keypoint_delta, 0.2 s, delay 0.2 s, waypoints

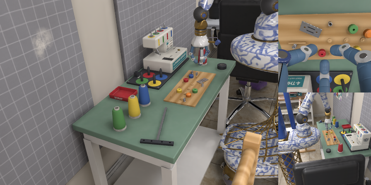R 268 582 1294, -1 100 0, -87 -1 -49, 24, tips 0 -23 146, 17 10 146, -16 9 146. Base. Camera 1470, -5 50 87, 100 10 0

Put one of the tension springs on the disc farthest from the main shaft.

R510542479497500498505501502t500500500i500500501m500500501 B500500500
